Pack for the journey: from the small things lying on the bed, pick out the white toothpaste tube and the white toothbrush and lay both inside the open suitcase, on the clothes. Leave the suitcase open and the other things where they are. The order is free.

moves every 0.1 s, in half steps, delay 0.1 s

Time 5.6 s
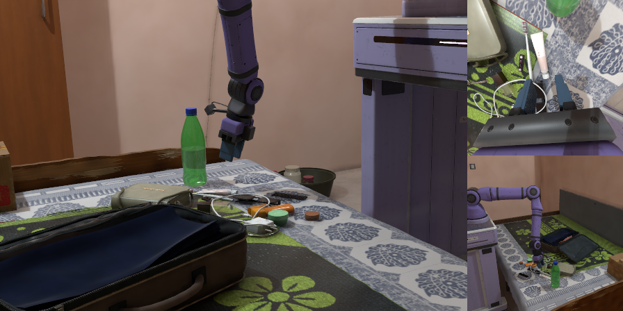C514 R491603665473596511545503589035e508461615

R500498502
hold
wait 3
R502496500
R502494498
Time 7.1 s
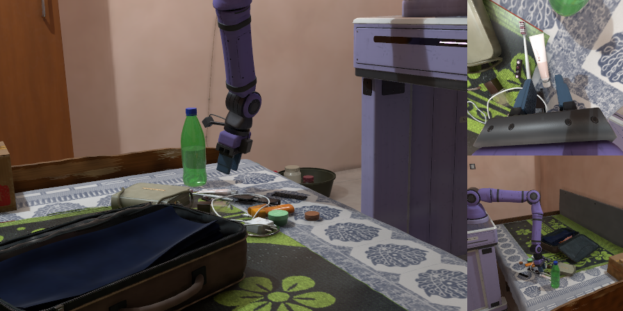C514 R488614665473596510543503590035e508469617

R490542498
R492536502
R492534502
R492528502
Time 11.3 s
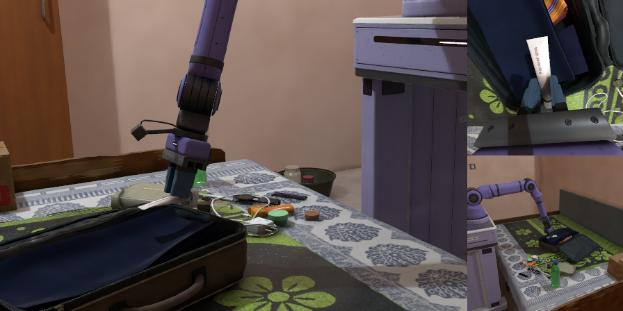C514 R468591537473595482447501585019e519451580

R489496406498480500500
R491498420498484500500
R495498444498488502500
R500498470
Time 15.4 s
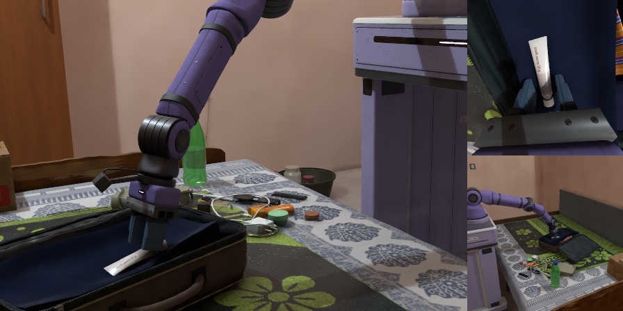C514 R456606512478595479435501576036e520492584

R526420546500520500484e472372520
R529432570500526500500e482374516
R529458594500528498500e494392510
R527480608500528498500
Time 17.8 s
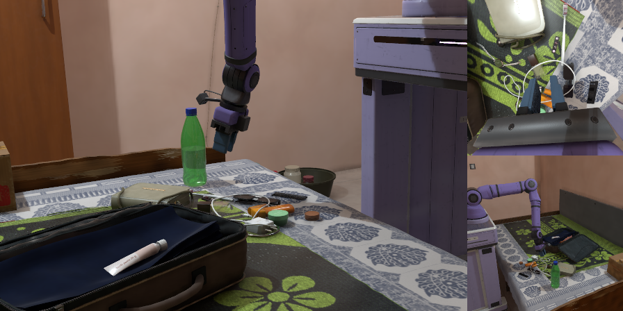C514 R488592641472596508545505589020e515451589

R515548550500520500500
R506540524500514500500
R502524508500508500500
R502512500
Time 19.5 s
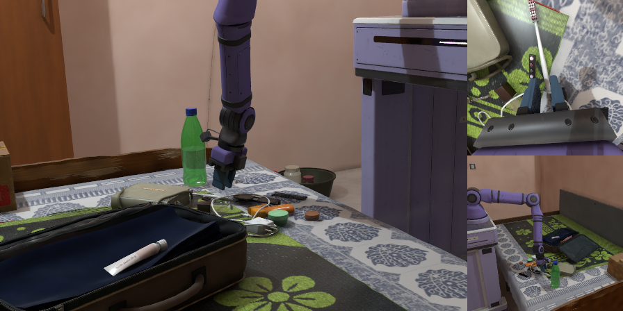C514 R485621653474596511556505582020e510479606

R494528502
R496522504
R496510502
Re502506494
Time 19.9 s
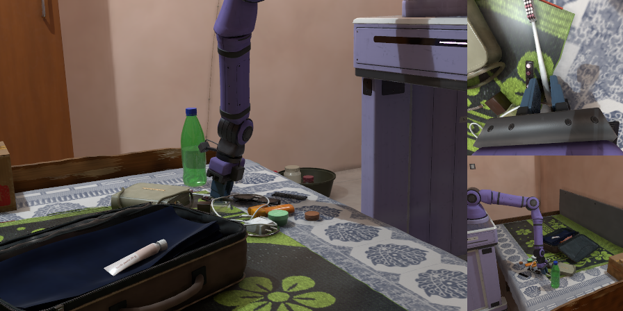C514 R483628654474596511556506582020e511485609

R500498500500500500480
R502498500
hold
hold
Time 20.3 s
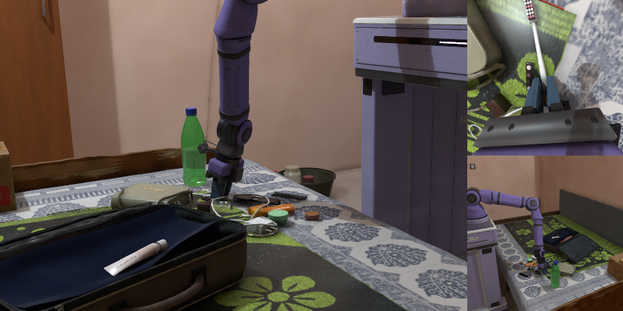C514 R483628654474596511556506582009e511485609

hold
hold
R488498510
R476496520
R474492522
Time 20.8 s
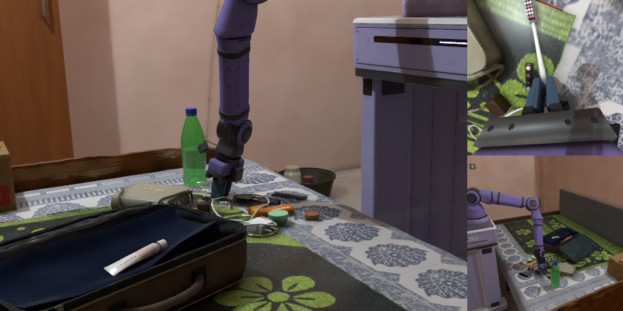C514 R482628655474596511556505582009e511485610

R474486522
R484462512500498502500
R494436502500494502500e494446490
R498414490500488500500e496426474
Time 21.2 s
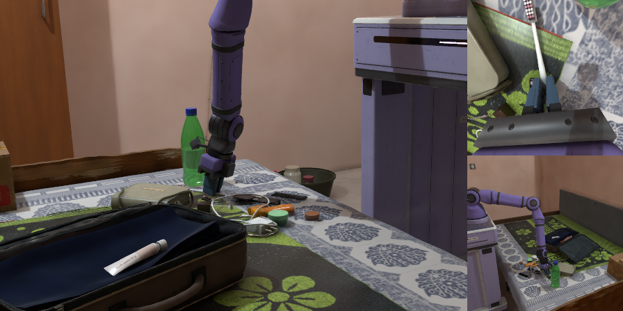C514 R477625659474596511556506583009e509481617

R498402480500480500500
R498400470500474500500
R496404458500474500500
R489420438502474500500e513428450
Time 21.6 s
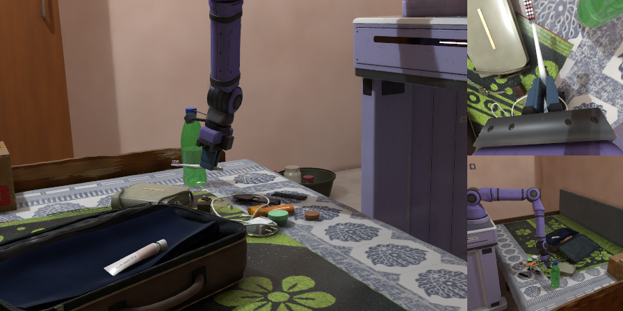C514 R476605655472596507543506590009e508463610

R487440418502474500500e519448436
R487462404500474502500
R485480398500474502500
R483490394500474502500
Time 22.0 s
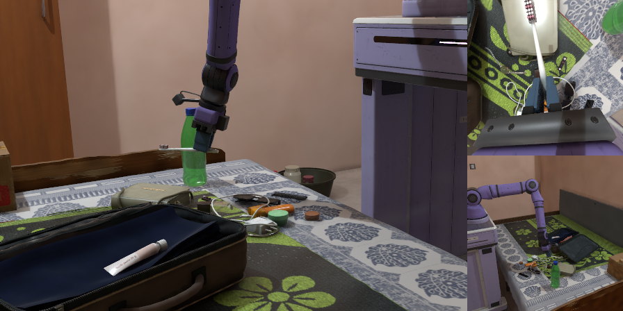C514 R473591638470595502525505597009e512450598

R483496394500474500500e519496446
R483498396500474500500
R485500394500474502500
R485498394500474502500
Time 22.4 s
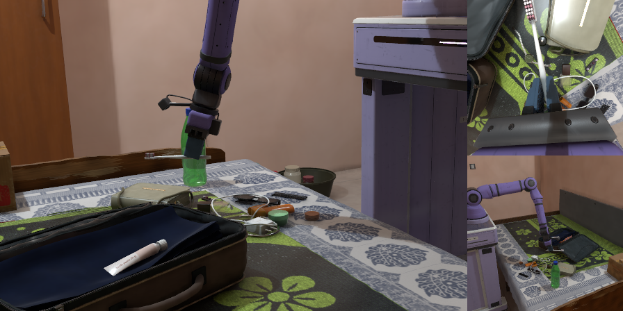C514 R469590615470595497505505600009e516448586

R485498394500474502500e516500468
R483498394500474502500e514500474
R485498394500474500500e508502482
R483498394500474500500
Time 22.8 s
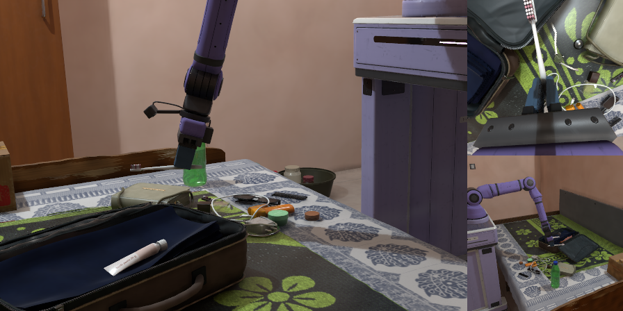C514 R465591591470595491485505599009e520448579

R483498394500474502500
R483498396500474502500e508512484
R485498396500474502500e527526444
R485498396500474502500
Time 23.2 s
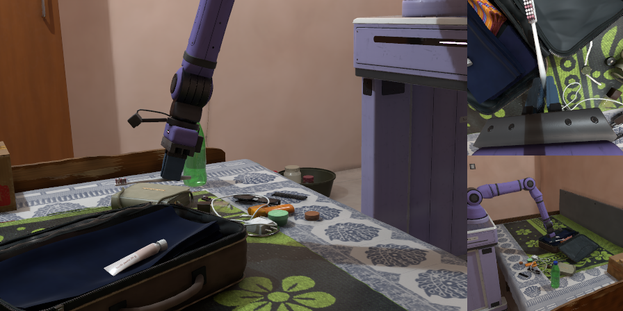C514 R462591571472595486468504595009e521449576

R485498392500474502500
R485498398500474500500
R485498396500474502500
R485498408500478502500
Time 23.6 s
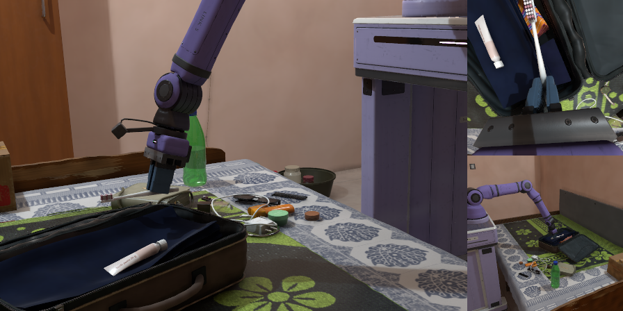C514 R458591548475595481450503586009e530458560

R489498426500482502500
R493498450500488502500
R496498472498494500500
R498498488498496500500
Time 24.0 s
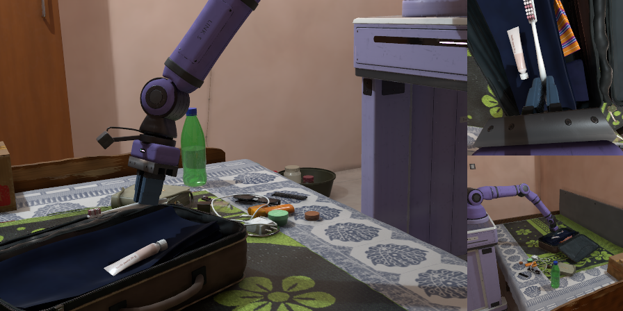C514 R455591528477595478436502577009e536467553

hold
R500496498
hold
hold
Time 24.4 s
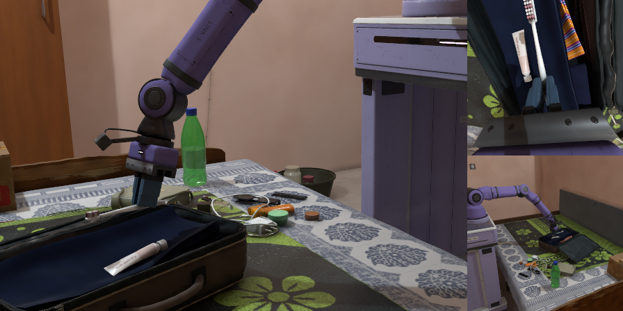C514 R455591526478595477435503576009e536468553

R502498502
R500502500
R496518494
R494538488502498500500
R492552486
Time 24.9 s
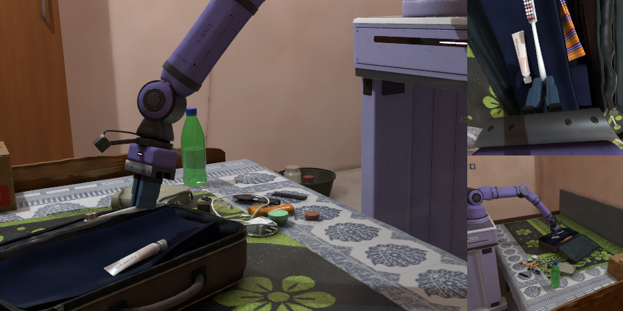C514 R454593526478595477435503576009e536471553

R490552486500498500500
R492544490
R494534492
R494526492
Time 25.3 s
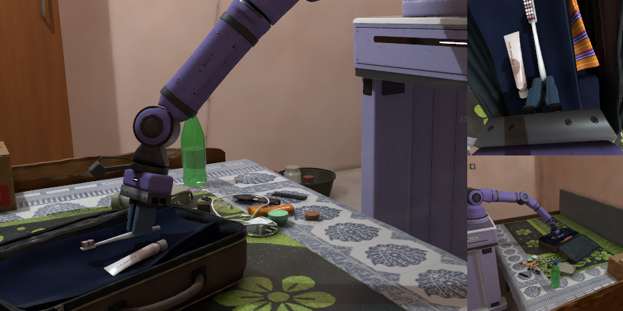C514 R452604523479595478434503575009e537486555

R494520494500500500511
R498510498
hold
hold
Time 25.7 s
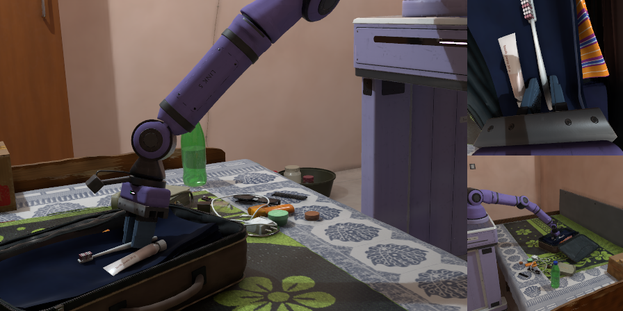C514 R451609521479595478434503575019e537494558

hold
hold
hold
hold
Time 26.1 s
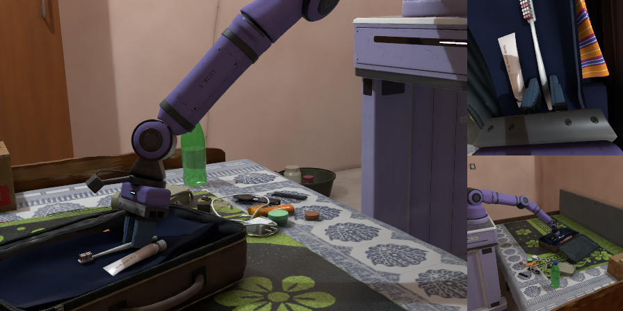C514 R451609522479595478434503575019e537494558

hold
R506476506
R512452512500500502540e494426480
R524430518500500502540
R536424524500500500540
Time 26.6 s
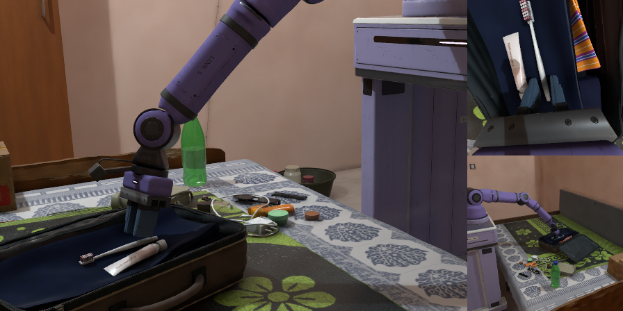C514 R452604523478595478434502575020e537486555

R546422528500500498540
R556424531500500498533
R558426533e498382510
R556428533e498392518
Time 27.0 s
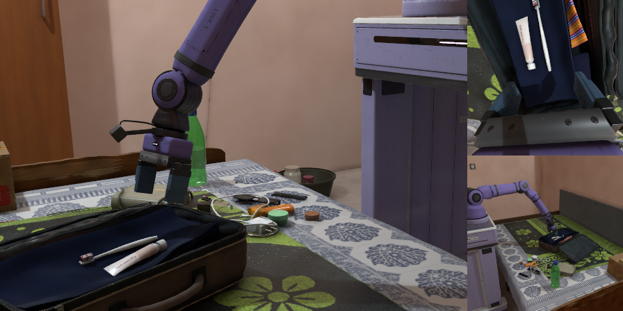C514 R463586529478595477434503575094e536459553

R550438529e500408520
R542448524e500428520
R530462518e502450514
R518476512e502472508
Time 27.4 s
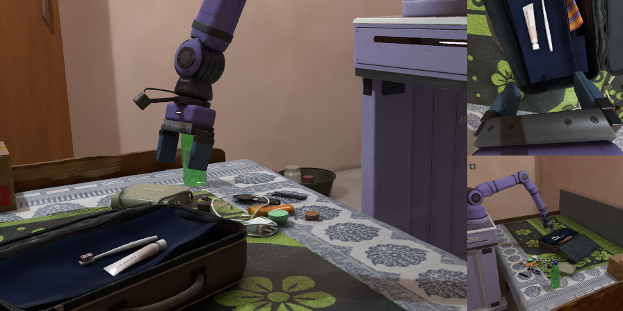C514 R473573535478595477434503575094e535438558

R510488506e502488502
Re502498500
hold
hold
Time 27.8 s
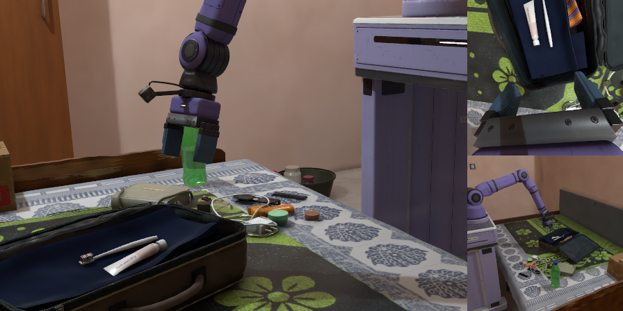C514 R475572536478595477434503575094e536433559

hold
hold
hold
hold
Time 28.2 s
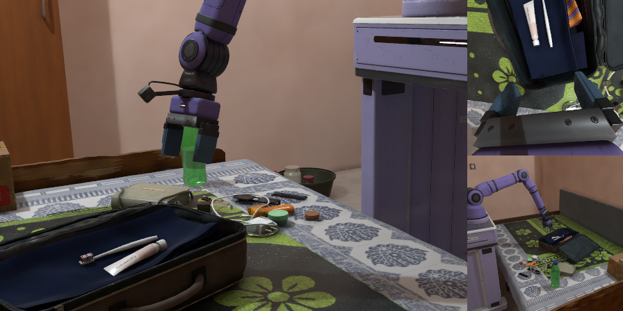C514 R474572536478595477434503575094e536434559

hold
hold
hold
hold
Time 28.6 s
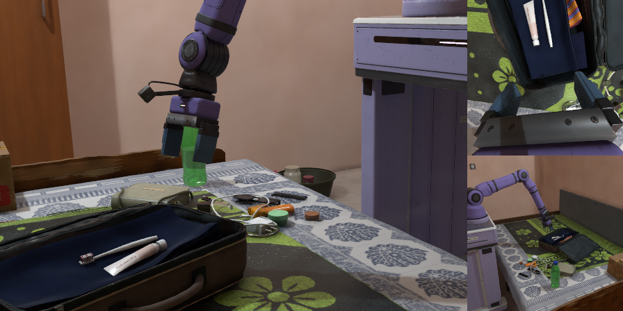C514 R474572536478595477434503575094e536434559

done
